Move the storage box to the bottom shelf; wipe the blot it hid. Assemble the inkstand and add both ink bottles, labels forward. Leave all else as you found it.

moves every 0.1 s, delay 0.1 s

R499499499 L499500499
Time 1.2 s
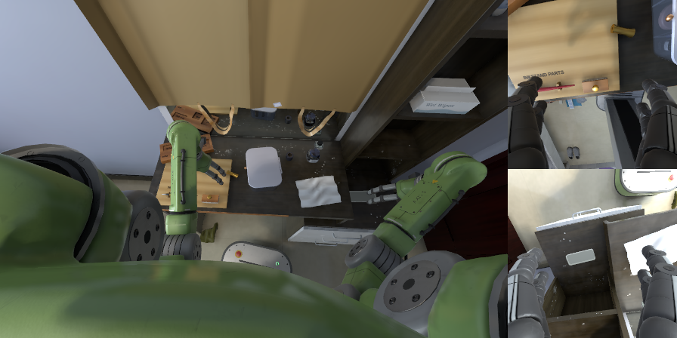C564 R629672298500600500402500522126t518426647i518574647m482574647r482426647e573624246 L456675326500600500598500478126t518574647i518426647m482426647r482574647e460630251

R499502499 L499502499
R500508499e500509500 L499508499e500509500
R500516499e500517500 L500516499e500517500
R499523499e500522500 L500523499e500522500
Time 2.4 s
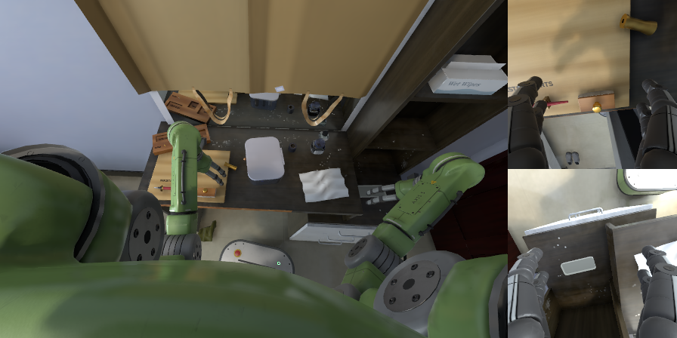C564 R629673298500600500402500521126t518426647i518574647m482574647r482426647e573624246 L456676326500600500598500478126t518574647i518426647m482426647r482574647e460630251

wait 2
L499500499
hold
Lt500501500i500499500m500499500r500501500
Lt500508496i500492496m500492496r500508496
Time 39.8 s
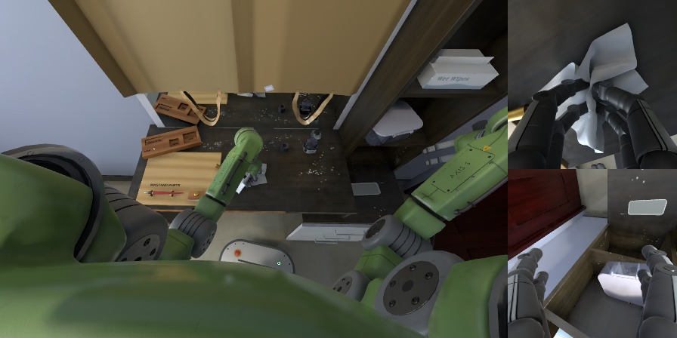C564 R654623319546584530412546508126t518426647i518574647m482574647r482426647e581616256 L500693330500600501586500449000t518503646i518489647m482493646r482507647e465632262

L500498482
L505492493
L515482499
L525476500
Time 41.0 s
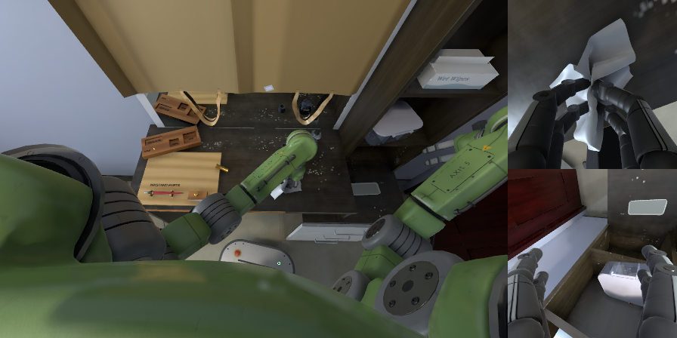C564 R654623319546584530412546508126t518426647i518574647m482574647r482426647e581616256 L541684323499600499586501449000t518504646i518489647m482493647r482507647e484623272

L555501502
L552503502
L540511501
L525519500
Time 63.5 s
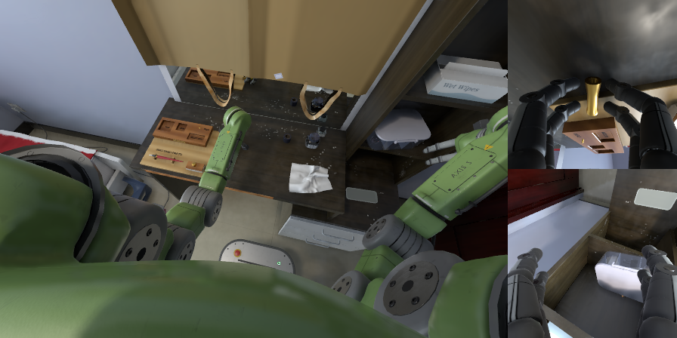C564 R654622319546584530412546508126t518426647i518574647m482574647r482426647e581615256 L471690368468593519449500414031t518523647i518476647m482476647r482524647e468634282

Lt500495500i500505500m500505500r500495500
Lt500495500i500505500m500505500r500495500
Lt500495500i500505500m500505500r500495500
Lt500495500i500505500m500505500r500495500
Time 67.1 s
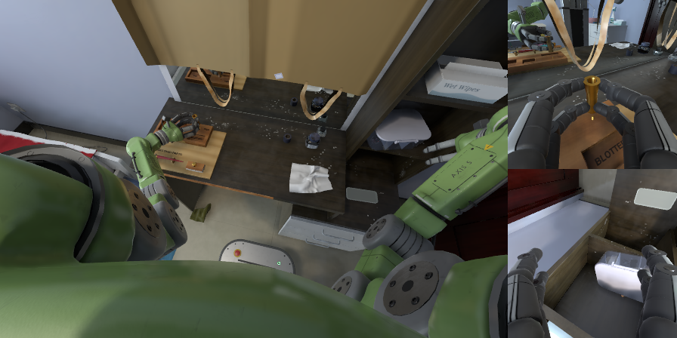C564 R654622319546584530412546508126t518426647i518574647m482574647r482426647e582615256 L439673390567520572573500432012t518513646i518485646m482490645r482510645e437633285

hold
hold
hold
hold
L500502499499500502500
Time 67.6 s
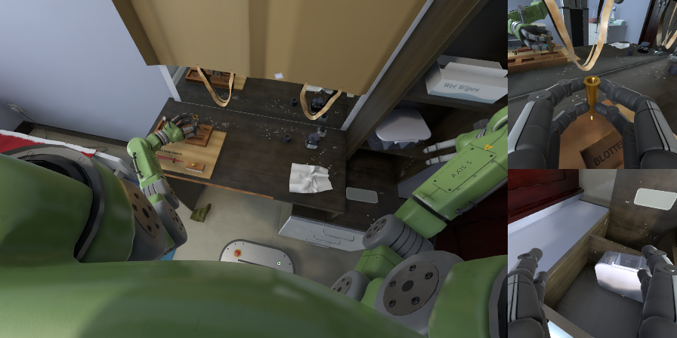C564 R654622319546584530412546508126t518426647i518574647m482574647r482426647e582615256 L439673390567520572573500432012t518513646i518485646m482489645r482509645e437633285

L500506499498499504500
L501508499498499504500
L501508499499500503500
L500508499
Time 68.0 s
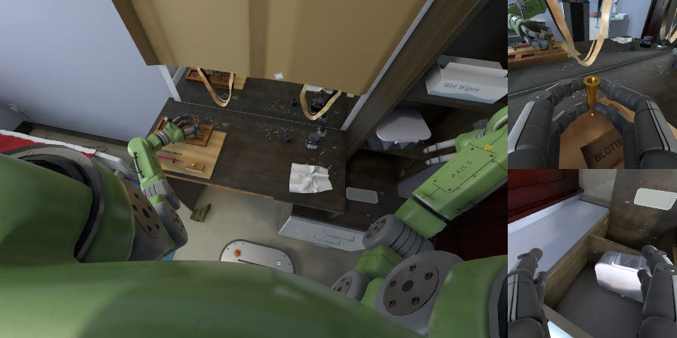C564 R654622319546584530412546508126t518426647i518574647m482574647r482426647e582615256 L439675390565524572574502433012t518513646i518485646m482489645r482509645e438633284

L500507499
hold
L500505499499500500500
hold
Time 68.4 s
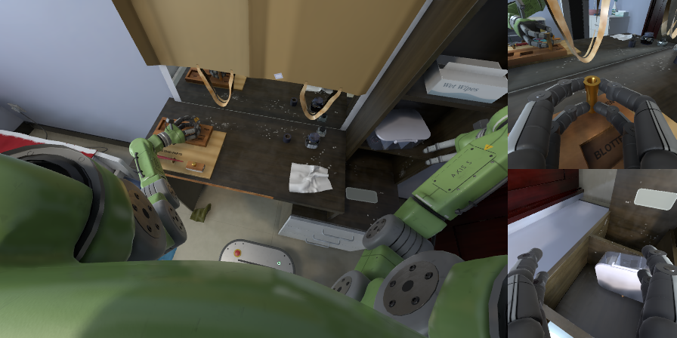C564 R654622319546584530412546508126t518426647i518574647m482574647r482426647e581615256 L439678391565525572574502432012t518513646i518485646m482490645r482509645e437633286

hold
Lt500474486i500537478m500531482r500469481
Lt500491496i500514495m500511495r500489495
L500500500t500501500i500500501m500499500r500501500
Lt500501500i500499500
Lt500501499i500498499m500497500r500502500
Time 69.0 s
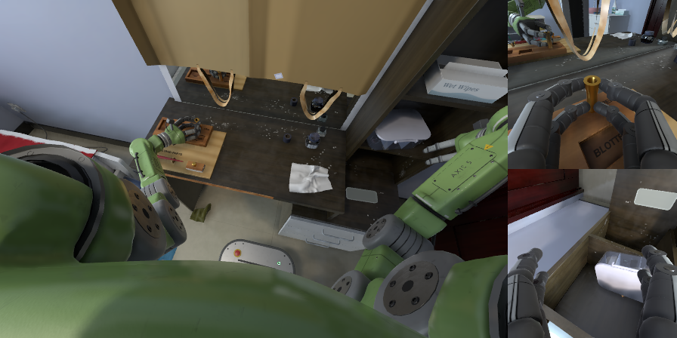C564 R654622319546584530412546508126t518426647i518574647m482574647r482426647e582615256 L439678391565526572574502432014t518514646i518484647m482490645r482510645e437633286

Lt500501499i500498499m500497500r500502500
Lt500505500i500495500m500492501r500507500
Lt500510500i500492500m500489501r500513500
Lt500508500i500494500m500490501r500513500
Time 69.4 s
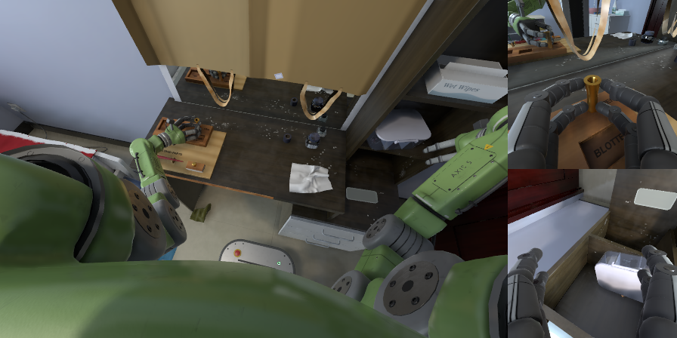C564 R654622319546584530412546508126t518426647i518574647m482574647r482426647e582615256 L439678390565526572574502432020t518517646i518482646m482486645r482514646e437633286

Lt500504500r500508501
L500499499500500501500r500502501
L500498498496500504500
L500497498492499507500
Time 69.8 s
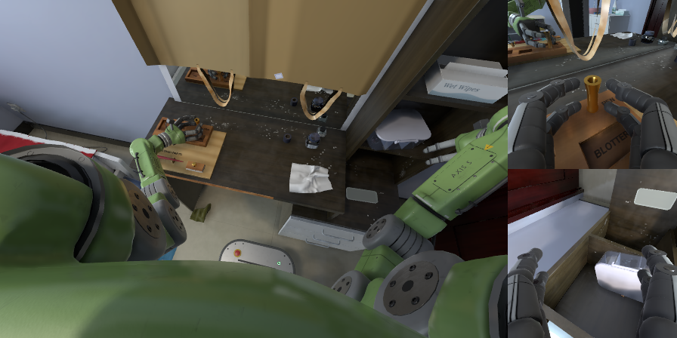C564 R654622319546584530412546508126t518426647i518574647m482574647r482426647e582615256 L439678391565526572574502432033t518525646i518476646m482477646r482525646e437633285

L500497497488493510500
L501496496485486512500
L503494494481480512500
L504492495478475512500
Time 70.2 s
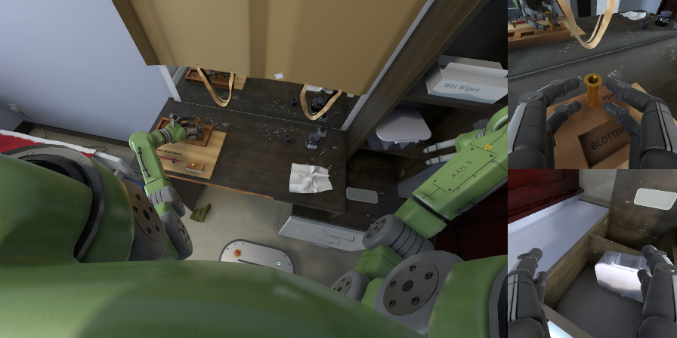C564 R654622319546584530412546508126t518426647i518574647m482574647r482426647e582615256 L439678389553546571580501440033t518525646i518476646m482476646r482524647e444634279

L505492496475471511500
L506493497473468509500
L505493499472466506500e511484522
L505493500471464503500
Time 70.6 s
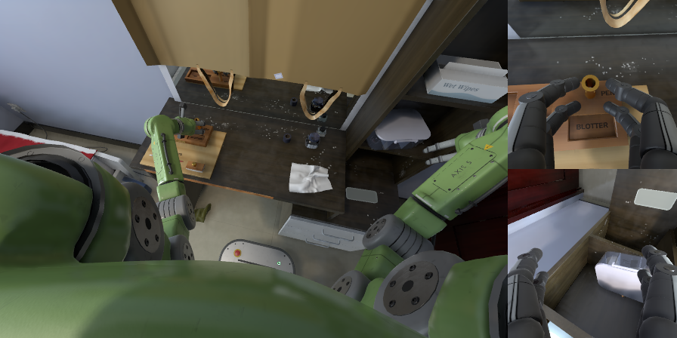C564 R654622319546584530412546508126t518426647i518574647m482574647r482426647e581615256 L440676388516576563597500476033t518525646i518476646m482476646r482524647e452631275

L505493501471465499500
L505494502473466496500
L503494503476469494500
L502495502479473492500
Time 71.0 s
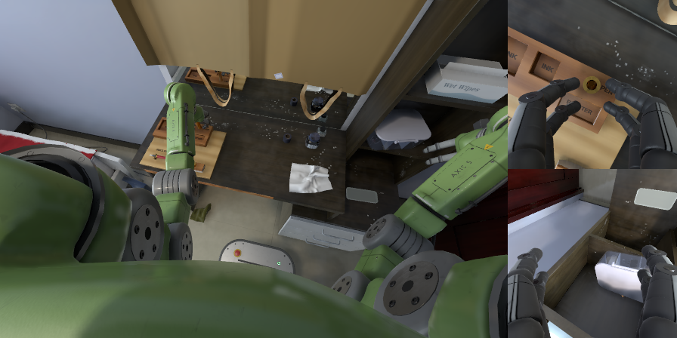C564 R654622319546584530412546508126t518426647i518574647m482574647r482426647e581615256 L442674388493595529596499527033t518525646i518476646m482476646r482524647e455619293

L502495502484477492500
L501496501488482493500
L500497500493490495500
hold
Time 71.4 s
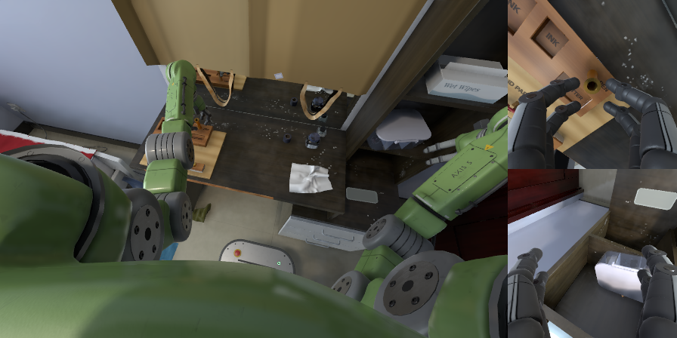C564 R654622319546584530412546508126t518426647i518574647m482574647r482426647e581615255 L443673388498600502582500558033t518525646i518476646m482476646r482524647e453605310

L500499498
hold
Lt500492500i500510500m500501500r500499500
Lt500488501i500510501
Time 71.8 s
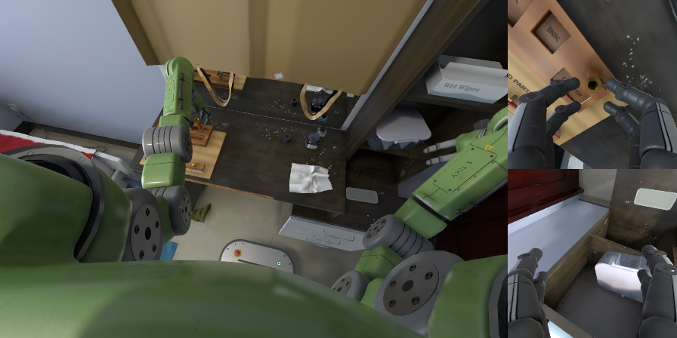C564 R654622319546584530412546508126t518426647i518574647m482574647r482426647e581615256 L443672388500600500580500560033t518525646i518476646m482476646r482524647e452604311

Li500510500
Lt500495500r500499500
Lt500494499i500506499
Lt500493497i500509498
Lt500491497i500512498
Lt500489495i500514496
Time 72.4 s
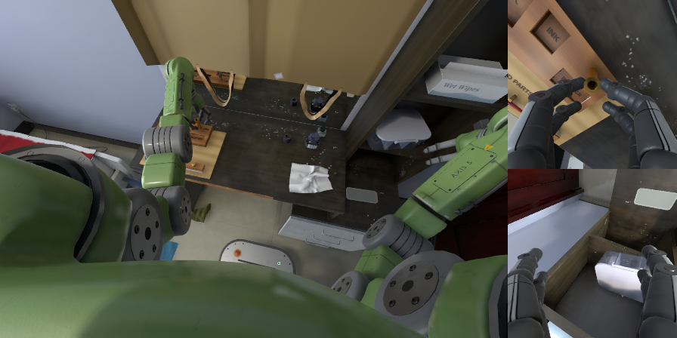C564 R654622319546584530412546508126t518426647i518574647m482574647r482426647e581615256 L443672388500600500580500560015t518515647i518484648m482477646r482523646e452604311

Lt500488495i500516495
Lt500486494i500517493
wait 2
L497499498500515500500
L495499497500532500500
L493500497500545500500
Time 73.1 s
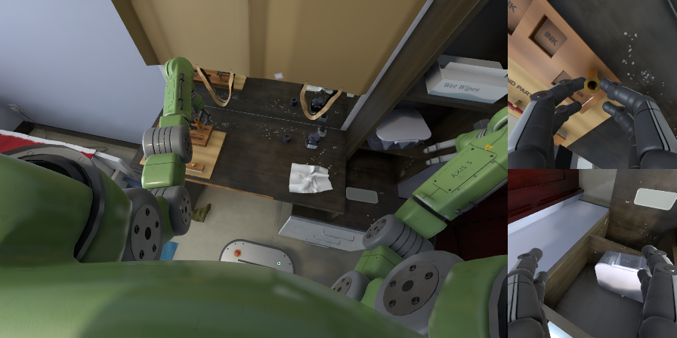C564 R654622319546584530412546508126t518426647i518574647m482574647r482426647e581615256 L443672388500600500588500547014t518514647i518485648m482477646r482523646e452604311

L491500498500552500500
L490499500500556500500
L490499502500557500500
L491500503500557500500
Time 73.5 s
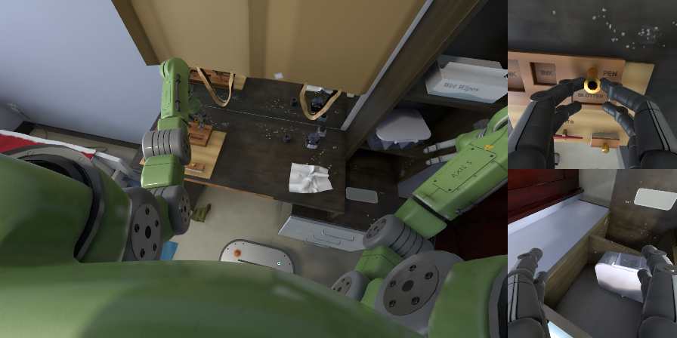C564 R654622319546584530412546508126t518426647i518574647m482574647r482426647e581615256 L439672388500600500596500473014t518514647i518485648m482477646r482523646e451607311

L492499505500557500500
L493499506500557500500
L495499507500557500500
L497500508500557500500
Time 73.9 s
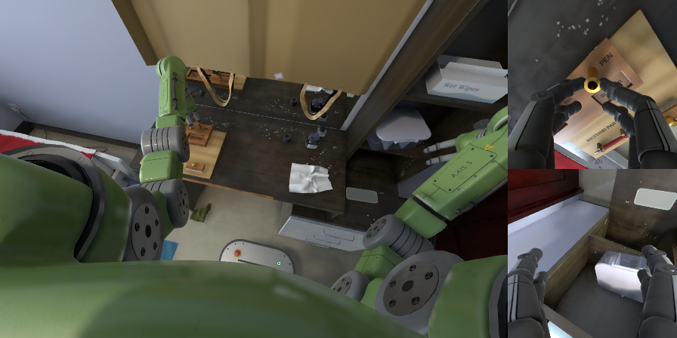C564 R654622319546584530412546508126t518426647i518574647m482574647r482426647e581615256 L436672390500600500544500410013t519514647i518485648m482477646r482523646e449607313

L499500508500557500500
L501499508500557500500
L503499508500557500500
L504500507500557500500
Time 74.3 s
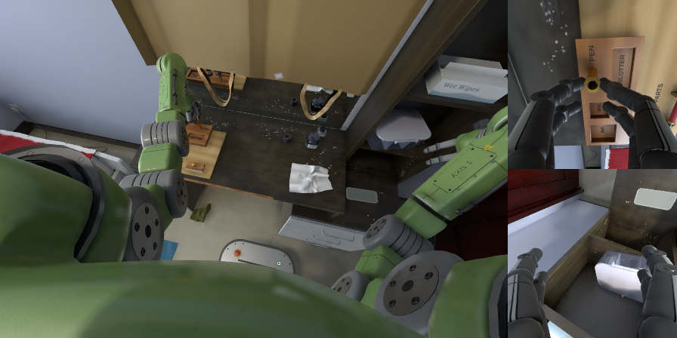C564 R654622319546584530412546508126t518426647i518574647m482574647r482426647e582615256 L436672394500600500462500407013t519514647i518485648m482477646r482523646e449606317

L506499506501557500500
L507499504501557500500
L508499503500557500500
L509499501500558500500
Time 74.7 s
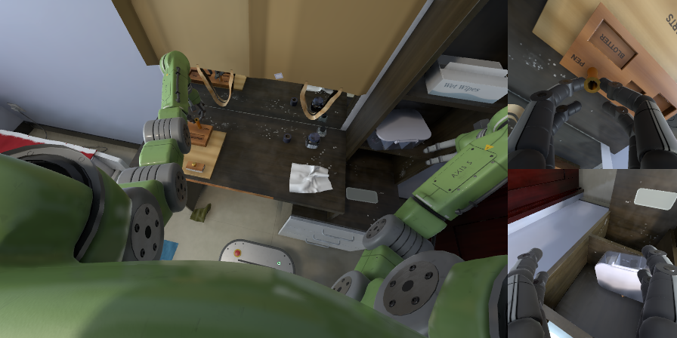C564 R654622319546584530412546508126t518426647i518574647m482574647r482426647e582615256 L439672396500600500406500467014t519514647i518485648m482477646r482523646e449606319

L509499499500557500500
L509500497500557501500
L509500495500557501500
L507499493500557500500
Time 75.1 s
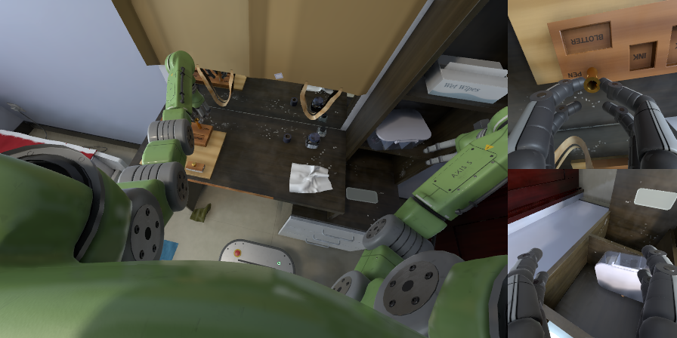C564 R654622319546584530412546508126t518426647i518574647m482574647r482426647e582615256 L443673396499600500418499557014t519514647i518485648m482477646r482523646e452609319

L506499492500557500500
L504500491500558500500
L503500490500556500500
L501499491500549500500
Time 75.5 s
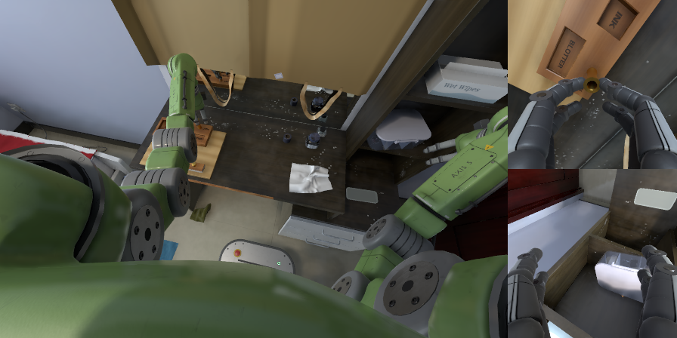C564 R654622319546584530412546508126t518426647i518574647m482574647r482426647e581615256 L445673393500600500488500599014t519514647i518485648m482477646r482523646e453613315

L499499492500539500500
L499500495500522500500
L499499497500508500500
L500499498
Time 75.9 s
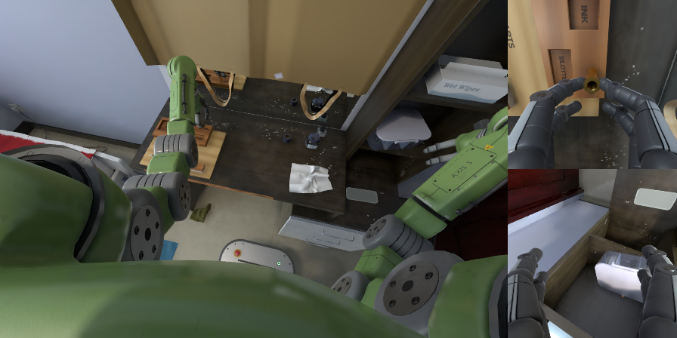C564 R654622319546584530412546508126t518426647i518574647m482574647r482426647e582615255 L445673391500600501524500597014t519514647i518485648m482477646r482523646e453615314

Le499504503
hold
hold
Lt500499500i500502499
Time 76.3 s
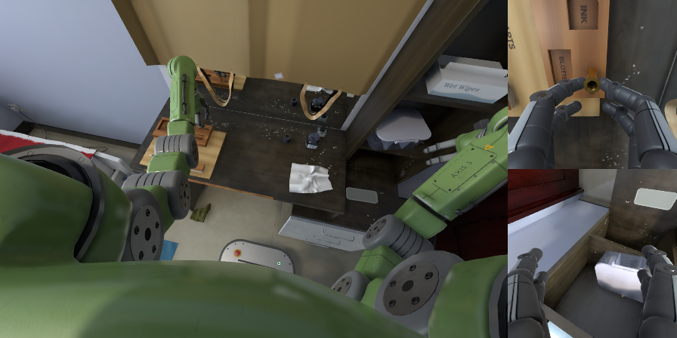C564 R654622319546584530412546508126t518426647i518574647m482574647r482426647e581615255 L445672391500600500525500597015t519515647i518484648m482477646r482523646e453616314

Li500501500
Lt500501500i500499500m500499500r500501500
Lm500498500r500502500
Lt500501499i500499500m500497500r500503500
Lt500502500i500498500m500497500r500503500
Lt500506499i500494499m500495500r500505500
Lt500507500i500493499m500497500r500502500
Li500495499m500499500r500499500
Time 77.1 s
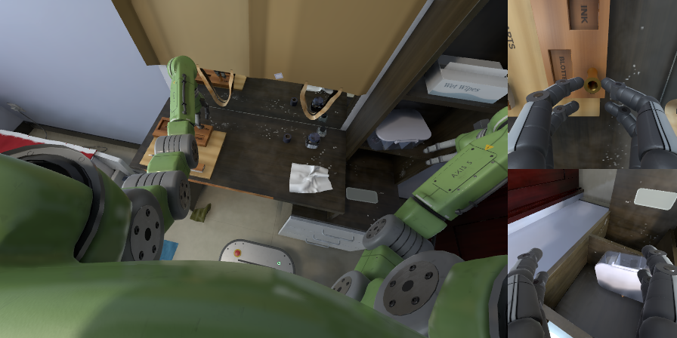C564 R654622319546584530412546508126t518426647i518574647m482574647r482426647e582615255 L445673391500600500524500597024t519520647i518480648m482473646r482527647e453616314

Lt500502500i500498499m500502500r500497500
Lm500504501r500496500
Lm500505501r500497500
L500499500500497500500m500504500
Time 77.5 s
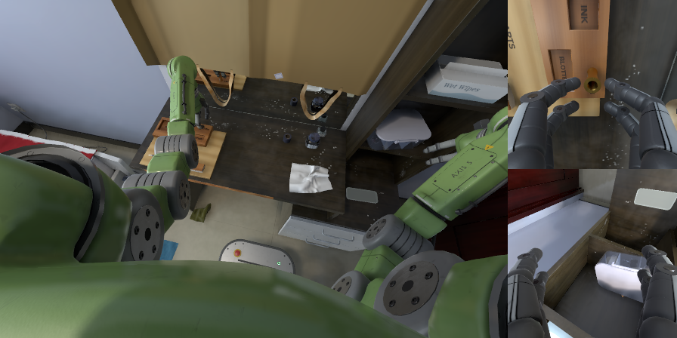C564 R654622319546584530412546508126t518426647i518574647m482574647r482426647e581615255 L445673391500600500524500597031t519523647i518477646m482475647r482524647e453616314

L500499502500485500500
L500499504500470500500
L500499506500456500500e500493507
L498499507500447500500e499492508
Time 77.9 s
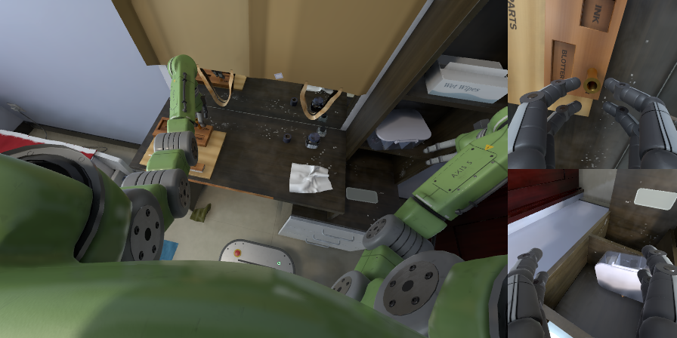C564 R654622319546584530412546508126t518426647i518574647m482574647r482426647e581615256 L445673392500600500494500600031t519523647i518477646m482477646r482523646e453615315

L496499507500443500500
L494498507501442500500
L493499505501442500500
L492499503501442500500
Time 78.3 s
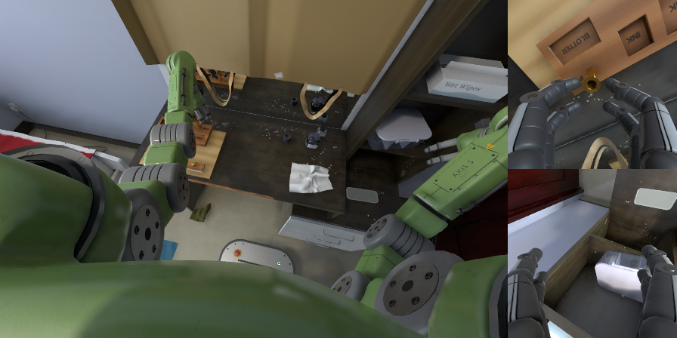C564 R654621319546584530412546508126t518426647i518574647m482574647r482426647e582615256 L443672396500600500416500554031t519523647i518477646m482477646r482523646e452609319

L491499501500442500500
L491499499500443499500
Re500499501 L491498498501443500500e495498501
L491500496500443500500e496500498
